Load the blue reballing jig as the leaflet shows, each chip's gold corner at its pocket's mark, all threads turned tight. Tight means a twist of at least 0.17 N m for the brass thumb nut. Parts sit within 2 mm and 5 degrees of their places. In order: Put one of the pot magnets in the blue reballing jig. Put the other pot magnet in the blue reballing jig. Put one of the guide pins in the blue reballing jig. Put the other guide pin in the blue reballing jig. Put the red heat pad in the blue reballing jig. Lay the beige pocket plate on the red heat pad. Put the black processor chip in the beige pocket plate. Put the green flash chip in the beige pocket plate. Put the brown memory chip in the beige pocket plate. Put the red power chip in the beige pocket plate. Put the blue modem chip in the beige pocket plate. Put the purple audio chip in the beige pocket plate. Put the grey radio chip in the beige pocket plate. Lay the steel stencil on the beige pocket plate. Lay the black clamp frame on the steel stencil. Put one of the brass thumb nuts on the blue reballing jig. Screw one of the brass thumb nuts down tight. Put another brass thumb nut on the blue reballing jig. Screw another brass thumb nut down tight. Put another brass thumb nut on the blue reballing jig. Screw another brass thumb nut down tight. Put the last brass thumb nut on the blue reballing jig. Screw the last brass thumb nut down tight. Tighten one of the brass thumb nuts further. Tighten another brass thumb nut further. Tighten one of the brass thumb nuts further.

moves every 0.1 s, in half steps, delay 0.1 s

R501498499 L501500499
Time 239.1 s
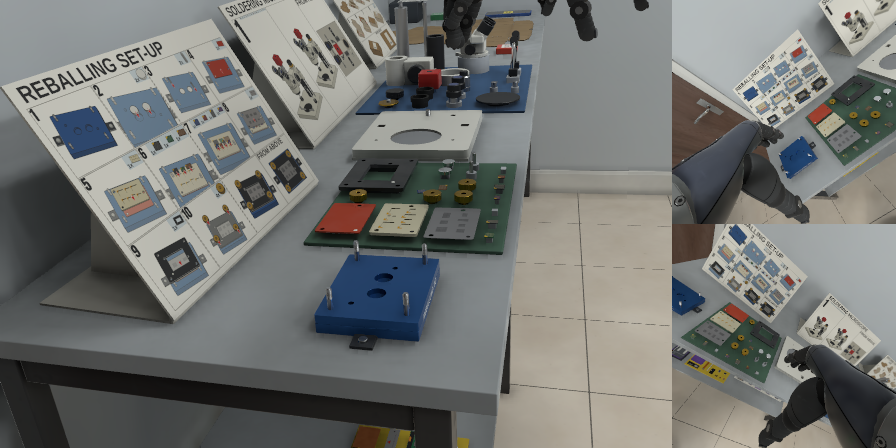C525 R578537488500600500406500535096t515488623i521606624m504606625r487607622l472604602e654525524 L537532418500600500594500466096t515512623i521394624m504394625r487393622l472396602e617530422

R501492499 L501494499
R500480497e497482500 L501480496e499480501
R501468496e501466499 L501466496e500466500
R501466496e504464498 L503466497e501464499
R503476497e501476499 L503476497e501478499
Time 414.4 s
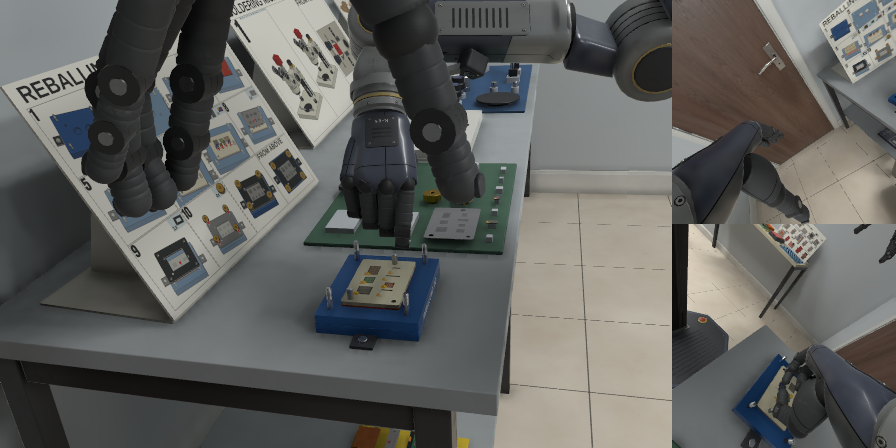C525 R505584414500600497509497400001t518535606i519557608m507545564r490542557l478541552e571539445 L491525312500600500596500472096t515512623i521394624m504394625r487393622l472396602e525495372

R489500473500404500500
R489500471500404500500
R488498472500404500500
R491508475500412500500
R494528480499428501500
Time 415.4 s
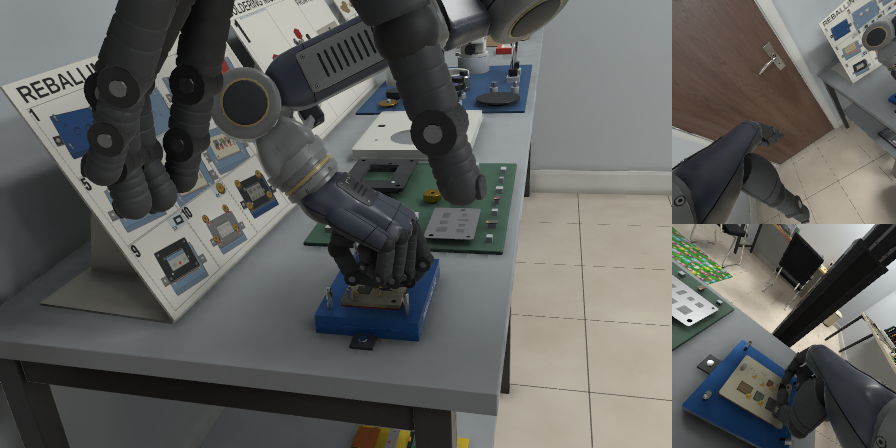C525 R500593404503600499596497472001t518535606i519557608m507545564r490542557l478541552e539523433 L491525312500600500596500472096t515512623i521394624m504394625r487393622l472396602e525495372

hold
hold
R503500500500504500500
R503500500500510500500
R503502500
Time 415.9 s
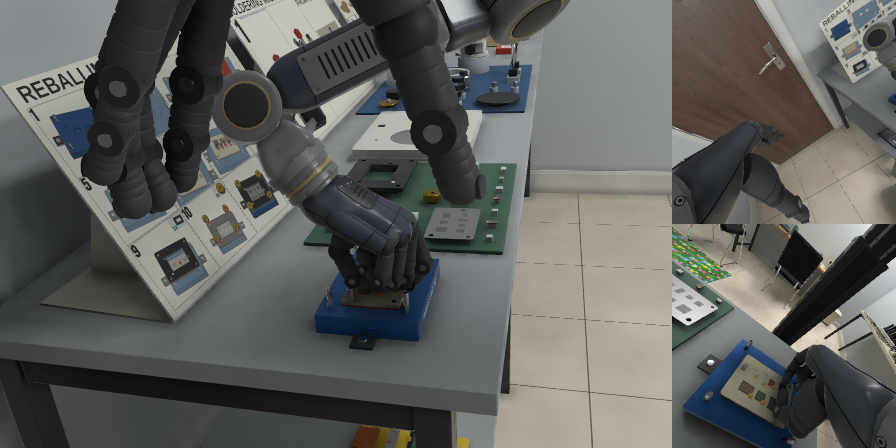C525 R500593404503600499595497469001t518535606i519557608m507545564r490542557l478541552e540523434 L491525312500600500596500472096t515512623i521394624m504394625r487393622l472396602e525495372

R503504500
R503504500
hold
hold
R501500501
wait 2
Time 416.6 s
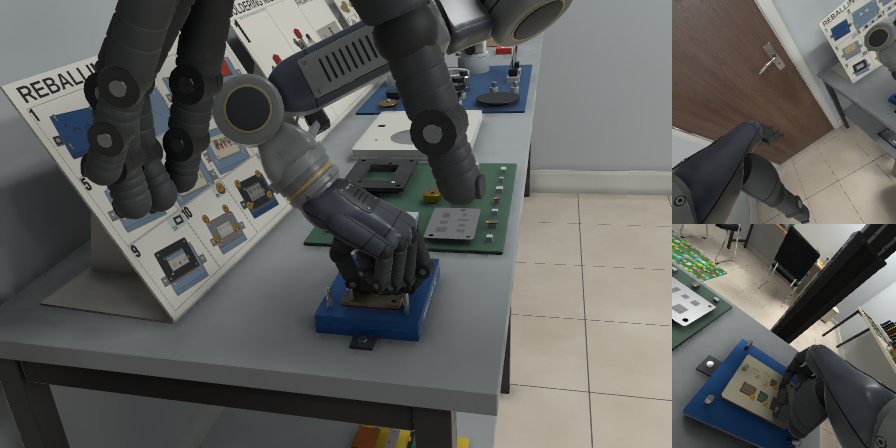C525 R500594405503600499595497468001t518535606i519557608m507545564r490542557l478541552e540523433 L491525312500600500596500472096t515512623i521394624m504394625r487393622l472396602e525495372

Rt500503499
Rt500501500i500499500
Rt500499500i500501500
Rt500498500i500503500
Rt500497500
Rt500498500i500503500
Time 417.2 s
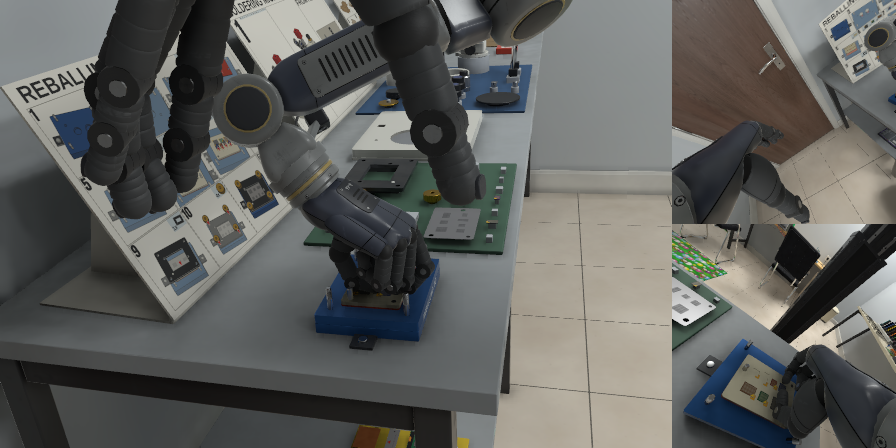C525 R500594405503600499595497468004t518533606i519559608m507545564r490542557l478541552e540523433 L491525312500600500596500472096t515512623i521394624m504394625r487393622l472396602e525495372

hold
R503498497
R501496499
R503492500i499501500m500499503r500500502l500500502
R503492500m500500506r501498503
R503494500r500499506l501498505
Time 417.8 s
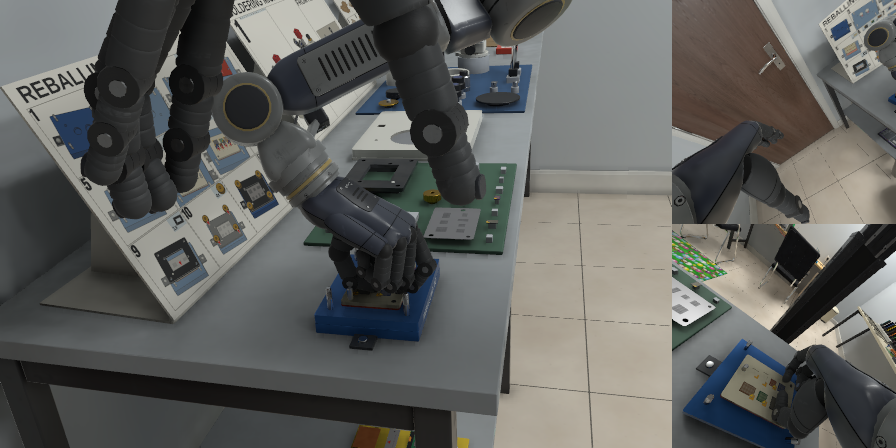C525 R500593404503600499595497468006t518532606i519562608m507544566r490541558l478541553e540523434 L491525312500600500596500472096t515512623i521394624m504394625r487393622l472396602e525495372

Rm499500506l500499503
Rr500500504l500500503
Rm500499503l500500502
R503496500i500499500m500500502r500500503l501499503
R503482500t500503499i500497499m500500501r500500501l501499502
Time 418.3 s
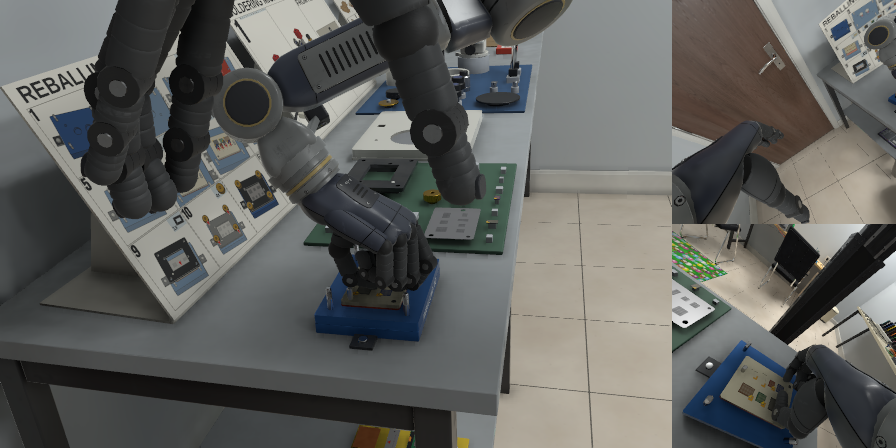C525 R500593404503600499595497468006t518532606i518562608m506544573r490540564l478540557e540523434 L491525312500600500596500472096t515512623i521394624m504394625r487393622l472396602e525495372

R503468503500504500500t500501500i500499500r500500501e502492518
R512458517500526500500t500504499i500497498m500500499r500500499
R524458533500550500500t500499501i500499500m500500501r500500501
R537474551500572500500t500501499i500497499m500500499r500500499
R543492562500588500500t500499501i500501501m500500501r500500501
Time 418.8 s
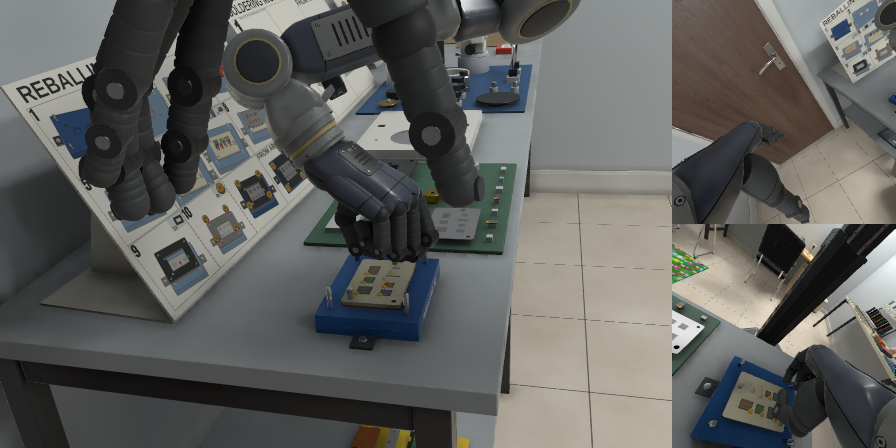C525 R503584409502600499583497445002t518534606i518560607m506543574r490540566l479539559e552528446 L491525312500600500596500472096t515512623i521394624m504394625r487393622l472396602e525495372

R545500566500596500500
R545500566500598500500t500499501e628554507
R543498565500598500500
R543498565500596500500
R543500565501596499500
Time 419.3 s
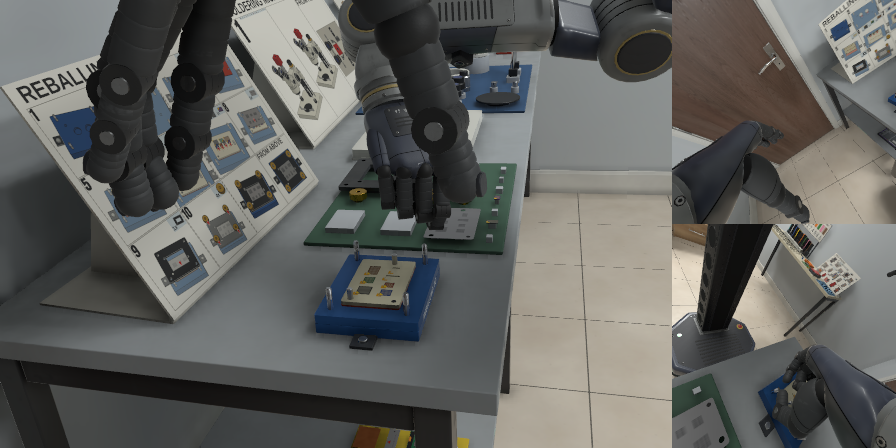C525 R514584426500600497516497401003t518534607i518561608m506543574r490540566l479539559e581541447 L491525312500600500596500472096t515512623i521394624m504394625r487393622l472396602e525495372

R543500565501596499500
R543500565501596499500
R543500565501596499500
R543500565501596499500
R543500565501596499500
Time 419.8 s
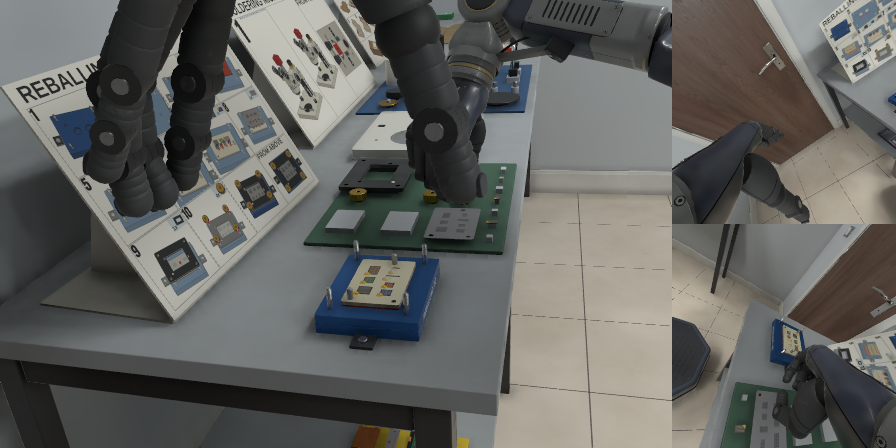C525 R527584446498600498425497434003t518534607i518561608m506543574r490540566l479539559e598550412 L491525312500600500596500472096t515512623i521394624m504394625r487393622l472396602e525495372

R545500564501596499500
R545500564501596499500
R543500565501594499500
R542504564501592499500
R536520553501578499500
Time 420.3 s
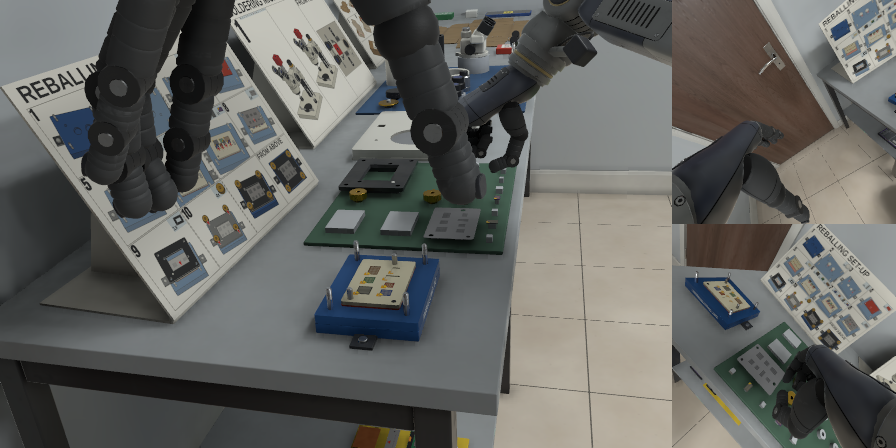C525 R538584464497600499402497519003t518534607i518561608m506543574r490540566l479539559e592547391 L491525312500600500596500472096t515512623i521394624m504394625r487393622l472396602e525495372

R527538539503558500500
R513544521503530500500
R503538506501510499500
R499522499501500499500
R499508499
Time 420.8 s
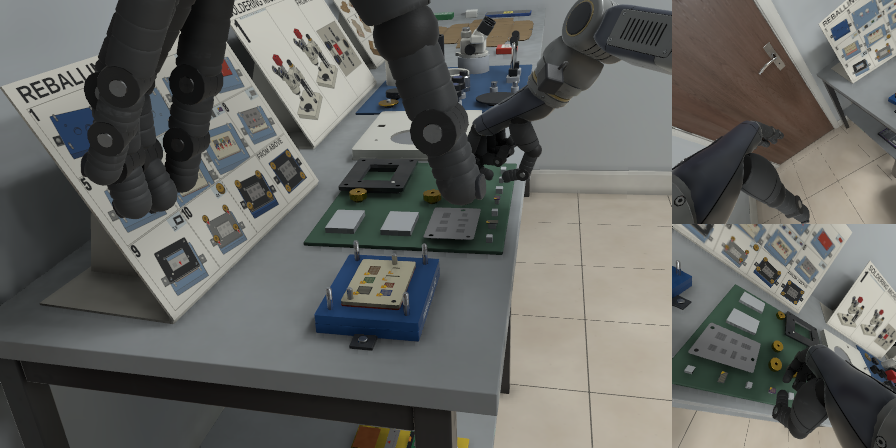C525 R543593471498600501416498554003t518534607i518561608m506543574r490540566l479539559e590545386 L491525312500600500596500472096t515512623i521394624m504394625r487393622l472396602e525495372

hold
hold
R501510499
R501522499
R500522497
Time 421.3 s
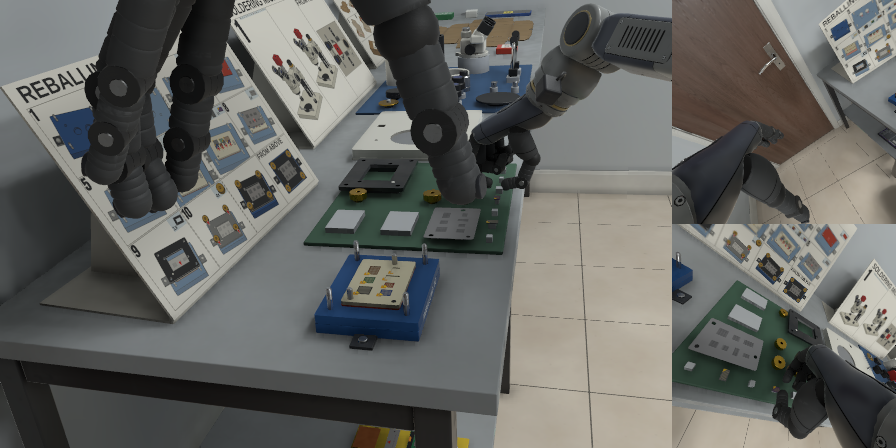C525 R543596471498600501415497553003t518534607i518561608m506543574r490540566l479539559e590546386 L491525312500600500596500472096t515512623i521394624m504394625r487393622l472396602e525495372

R501514499
R503506500
hold
R501500499
hold
Rt500504500i500496500
Rt500505500i500495500
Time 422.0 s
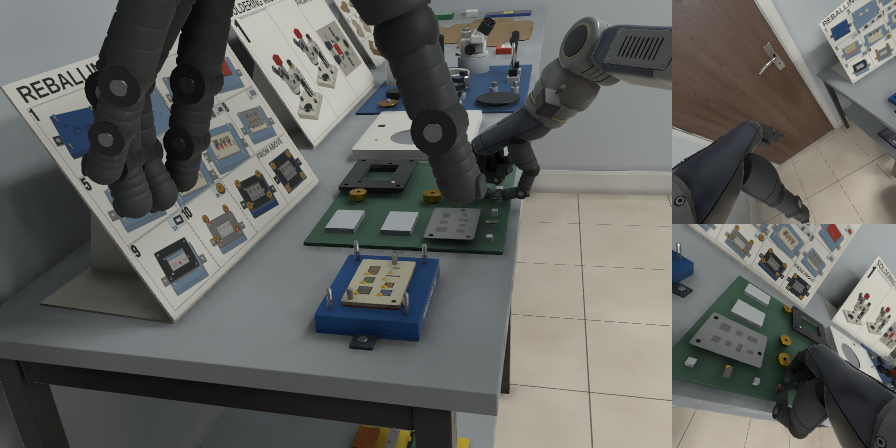C525 R543598471498600501415497553003t518534607i518560608m506543574r490540566l479539559e590545386 L491525312500600500596500472096t515512623i521394624m504394625r487393622l472396602e525495372

hold
Ri501495500
Rt500496500i501495500
Rt500498499i500498499r500500499
Rt500501497i500498497m500500497r500500497l500500498
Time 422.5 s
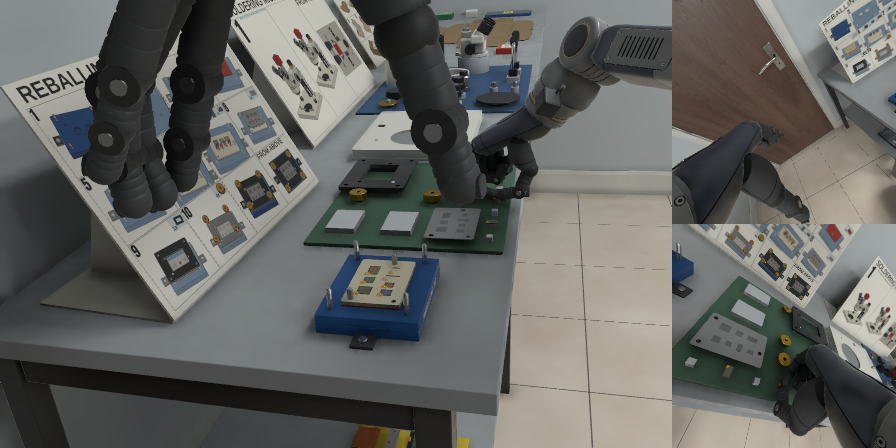C525 R543598471498600501415497553000t518535607i519554609m506543574r490540566l479539559e590545386 L491525312500600500596500472096t515512623i521394624m504394625r487393622l472396602e525495372

Rt500503498i500498497
Rt500504499i501496498m500500497r500500497l501500497
Rm500500497r500500497
Rm500500497r500500497l501501498
Rm500500497r500500497l500500498
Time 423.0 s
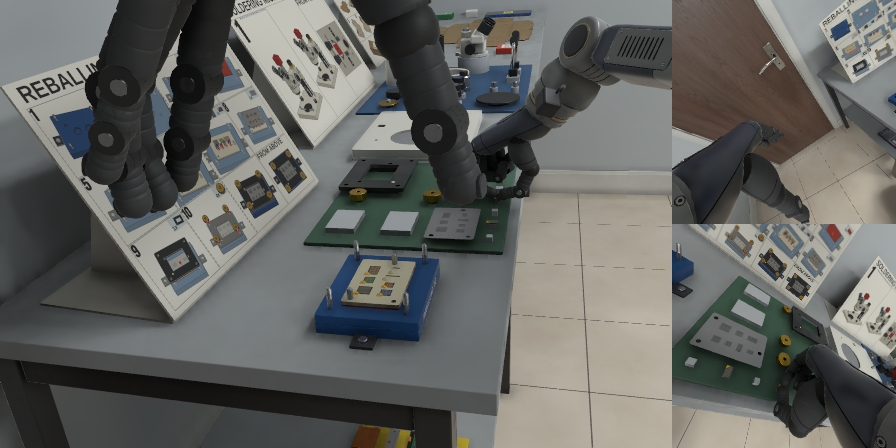C525 R543598471498600501415497553000t518536606i519554607m506544569r490540562l479539556e590545386 L491525312500600500596500472096t515512623i521394624m504394625r487393622l472396602e525495372

Rm500500497r500500497l500500498
R501498499m500500497r500501498l500500498
R501492499
R500484500t500505498i500497499m500501498r500501499l500501499
R501470501e494498500
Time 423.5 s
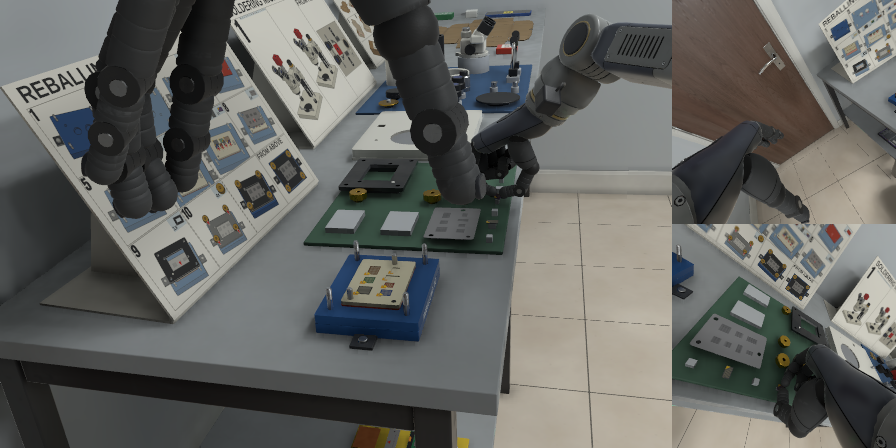C525 R543596471498600501415498553000t517536607i519554607m506544566r490541559l479540553e590545386 L491525312500600500596500472096t515512623i521394624m504394625r487393622l472396602e525495372

R500456497r499501499l500501499e494498497
R485446475500498500500
R466444452500494500500
R447462428500490500500
R436486410500486500500e507478454
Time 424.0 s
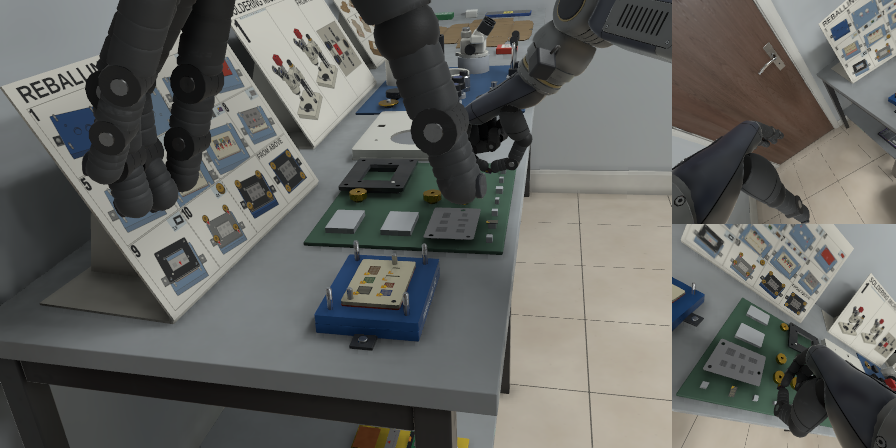C525 R538585464498600502414497550000t517537607i519554608m506545565r490542558l478541552e590544383 L491525312500600500596500472096t515512623i521394624m504394625r487393622l472396602e525495372

R432498403500484500500e507476452
R429500403500484500500e509476459
R429500403500486500500e509478464
R429498403499486501500e505480469
R429498403500484503500e499482472
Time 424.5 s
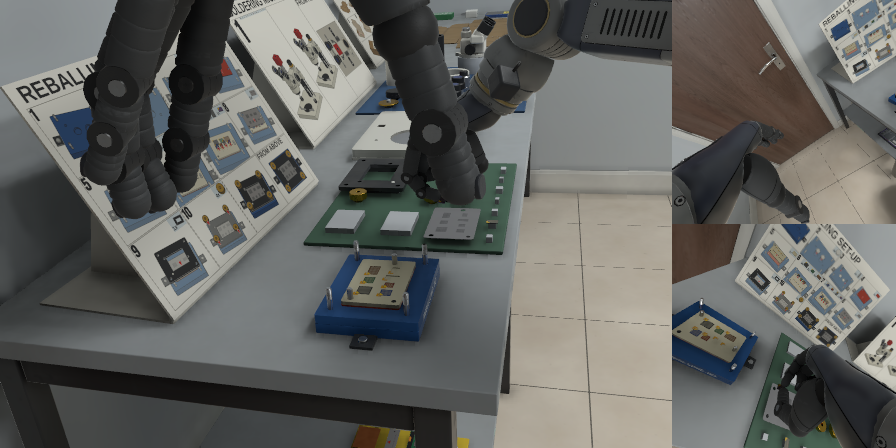C525 R516584435498600501407498537000t517537607i519554608m506545565r490542558l478541552e592537369 L491525312500600500596500472096t515512623i521394624m504394625r487393622l472396602e525495372

R433504407500486500500e495482476
R448522427500490500500t501505497r500501499e494488486
R466538452500492503500e497496494
R485540475e500504503
R498534493
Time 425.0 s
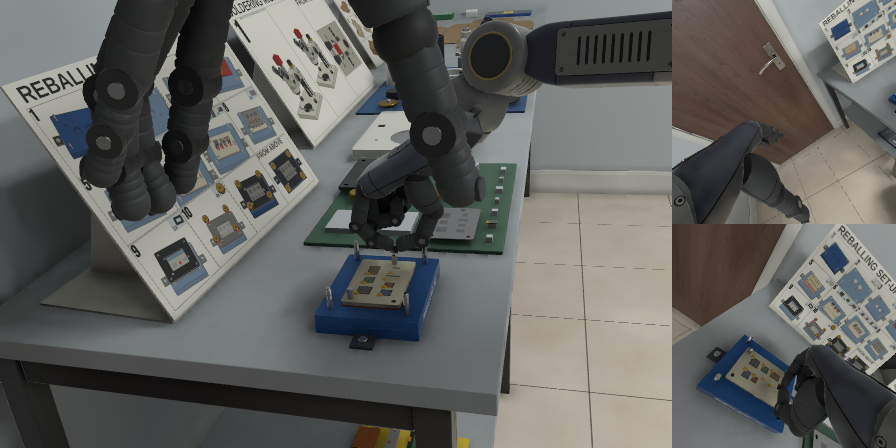C525 R503591418497600501404497528000t517537607i519554608m506545565r490542557l478541552e591534366 L491525312500600500596500472096t515512623i521394624m504394625r487393622l472396602e525495372

R503520500500500500500
hold
R501498501
hold
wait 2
R506500500500506500500
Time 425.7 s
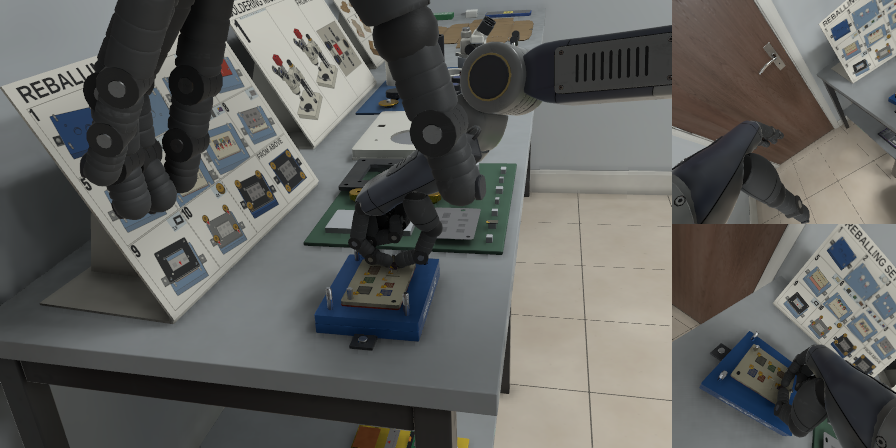C525 R503593419497600501404497528000t517537607i519554608m506545565r490542557l478541552e591535367 L491525312500600500596500472096t515512623i521394624m504394625r487393622l472396602e525495372

R506500500500510500500
R504500498
R503502500
R501502499
R500502500
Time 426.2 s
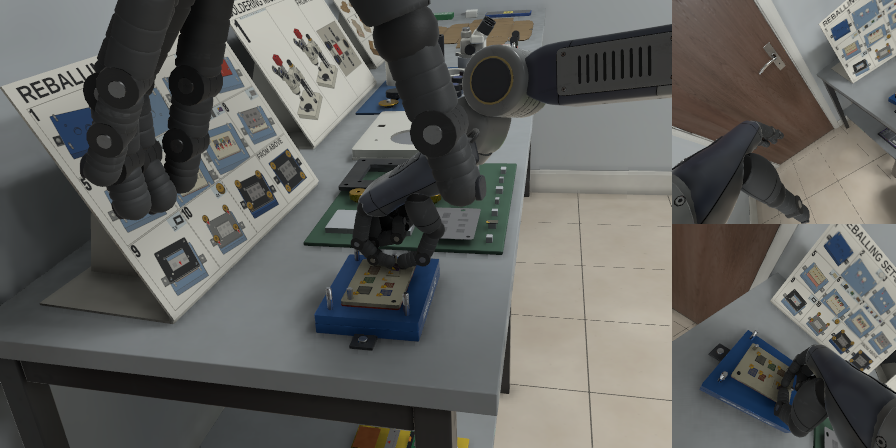C525 R504594418498600501405497532000t517537607i519554608m506545565r490542557l478541552e591533365 L491525312500600500596500472096t515512623i521394624m504394625r487393622l472396602e525495372

R501502501
R503502500
hold
hold
hold
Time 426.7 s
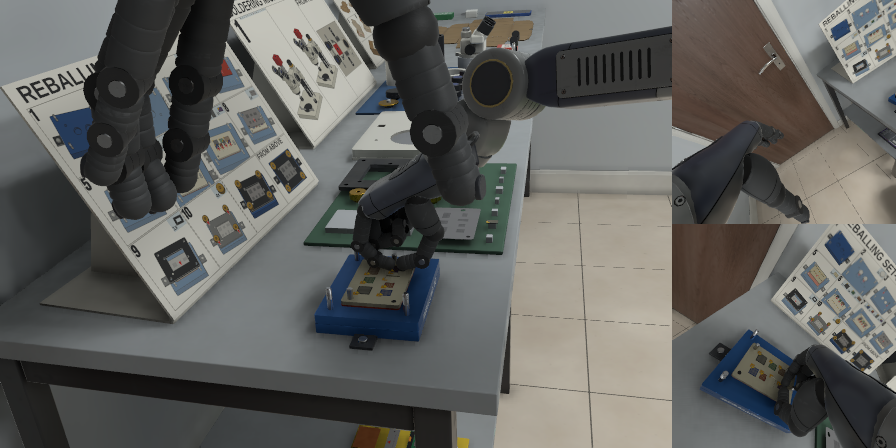C525 R504594418498600501405497532000t518538606i519554608m506545565r490542557l478541552e591534365 L491525312500600500596500472096t515512623i521394624m504394625r487393622l472396602e525495372

Rt500502499i500498500
Rt500500501i500499500
Rt500498500i500502500
Rt500497500i500503499
Rt500496500i500504500
